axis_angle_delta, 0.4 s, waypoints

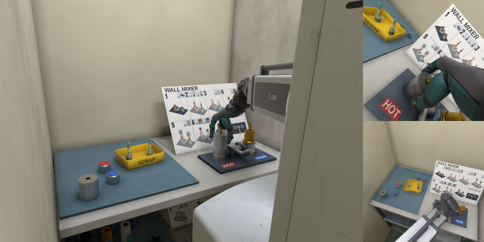R 638 -164 99, -1 -1 -100, 97 26 -1, 68, tips 15 6 122, 23 89 123, 6 89 123, -8 31 78, -18 32 70. Base. Camera -147 353 433, 88 -39 -28, -40 -92 2

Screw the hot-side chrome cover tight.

position: 0.0 -0.2 0.1; rotation: 0.02 -0.01 1.00 42.7; gripper: 5.7; thumb: 0.0 0.5 0.0; index: 0.0 -0.7 0.0; middle: 0.0 -0.8 0.0; ring: 0.0 0.0 -0.1; little: 0.0 0.0 0.1
